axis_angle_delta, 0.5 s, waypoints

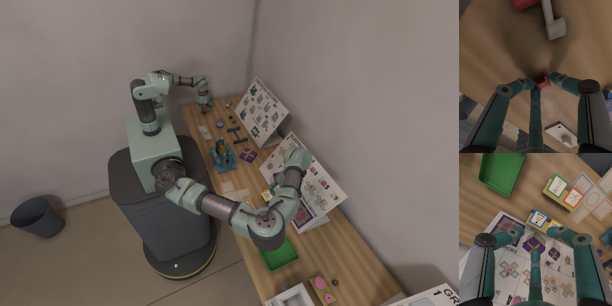R 463 -337 221, 0 0 -100, 0 100 0, 44, tips 0 -30 146, 26 15 147, -26 15 147. L 399 571 23, -1 0 -100, 99 -17 -1, 21, tips 0 35 147, 9 -5 147, -8 -5 147. Base. Camera 40 -667 1008, 29 60 -75, 92 -39 4

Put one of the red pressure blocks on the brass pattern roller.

right position: 0.0 0.0 0.0; rotation: 0.99 -0.16 -0.02 0.1; gripper: 4.4; thumb: 0.0 0.1 0.0; index: 0.0 0.0 0.0; middle: 0.0 0.0 0.0
left position: 0.0 0.0 0.0; gripper: 0.1; thumb: 0.0 -1.8 -0.1; index: 0.1 0.0 0.0; middle: 0.0 0.0 0.0
base: 0.0 0.0 0.0
